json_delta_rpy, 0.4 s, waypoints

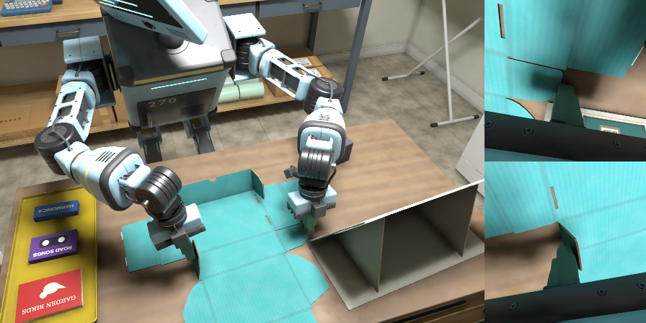R 682 -108 59, 14 18 -97, -2 98 18, 0. L 684 204 13, 14 -1 -99, 0 100 -1, 0. Base. Camera 1186 -170 815, -68 26 -68, 35 94 1

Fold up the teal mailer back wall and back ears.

{"right": {"position": {"x": 0.3, "y": 37.1, "z": -47.2}, "rotation": {"roll": 4.5, "pitch": 0.1, "yaw": 0.8}}, "left": {"position": {"x": 0.1, "y": -2.8, "z": -3.0}, "rotation": {"roll": -0.3, "pitch": 0.1, "yaw": 0.0}}, "base": {"forward": 0.0, "left": -0.2, "turn_left": -0.1}}
